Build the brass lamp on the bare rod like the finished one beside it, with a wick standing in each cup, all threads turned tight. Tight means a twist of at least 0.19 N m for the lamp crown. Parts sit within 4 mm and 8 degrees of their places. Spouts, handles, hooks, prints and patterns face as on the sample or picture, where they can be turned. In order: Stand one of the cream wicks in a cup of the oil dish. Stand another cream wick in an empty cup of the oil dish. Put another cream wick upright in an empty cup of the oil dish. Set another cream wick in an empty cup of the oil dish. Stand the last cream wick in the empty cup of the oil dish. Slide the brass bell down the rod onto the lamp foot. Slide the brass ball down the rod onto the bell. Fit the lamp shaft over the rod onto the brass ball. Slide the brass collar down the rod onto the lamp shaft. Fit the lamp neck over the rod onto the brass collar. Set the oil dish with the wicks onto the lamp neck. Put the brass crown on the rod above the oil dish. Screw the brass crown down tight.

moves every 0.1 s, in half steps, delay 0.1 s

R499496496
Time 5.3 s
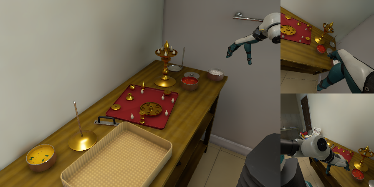C533 R625610503500600500435500576096t515488623i521606624m504606625r487607622l472604602e700532436

Rm500498500
Ri498500500m500481499r500489501l500498501
R500496498i496500500m500456485r500458494l502476507
Ri495500500m502446462r502437467l506446496
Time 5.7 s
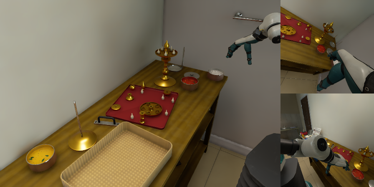C533 R625610502500600500435500576096t515488623i520606624m504593625r487598623l472602604e700532436

Rm502461457r503451448l507440468
Ri498500500m502484470l505463455
Rl501490466
Rm500499494
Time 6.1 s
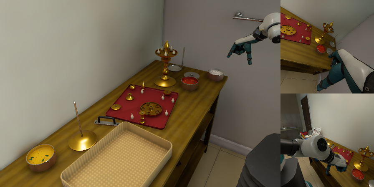C533 R625610503500600500435500576072t515488623i516605624m506544579r490539572l479537569e700532436

Rm500500496r500500498l500502495
R499492496m500500497r500501496l501501497
R501480496r500501496e508490501
R501464494502500500500r500500498l500500499e512474502
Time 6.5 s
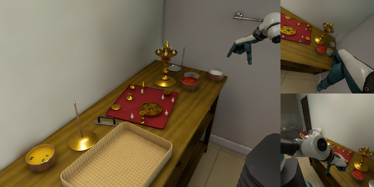C533 R625609503500600500435500576072t515488623i515606624m506544574r490540567l479539560e700532436

R505442493504500503500r500500499e518458499
R508422487506500503500e517448482
R510406485505500505500e520444471
R508410485505500505500e520446475
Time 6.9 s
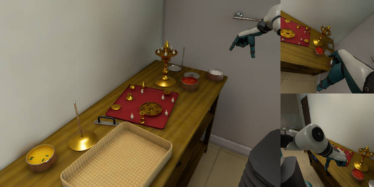C533 R626596501497600503436496576072t515488623i515606624m506544574r490540566l479539560e703522432

R506418487503500505500e521450481
R505426491504500503500e520450487
R505424491504500503500e522450487
R506424489504500503500e522452487
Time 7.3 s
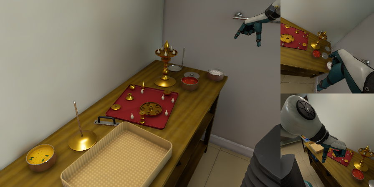C533 R628583499495600505436493576072t515488623i515606624m506544574r490540566l479539560e705514428

R506422489504500503500e522450487
R506426489504500503500e520452489
R503430490e517454492
R503434490502500502500e517454494
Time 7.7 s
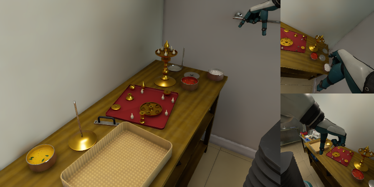C533 R629568498493599508436489576072t515488623i515606624m506544574r490540566l479539560e708501424

R501444492502500500500e516456500
R501458494502500500500e519470509
Re515486510
hold
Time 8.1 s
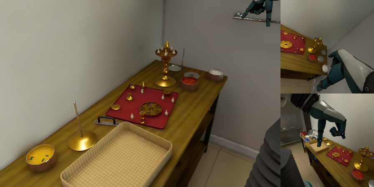C533 R630560497492599509436488576072t515488623i515606624m506544574r490540566l479539560e710494424

hold
hold
hold
hold
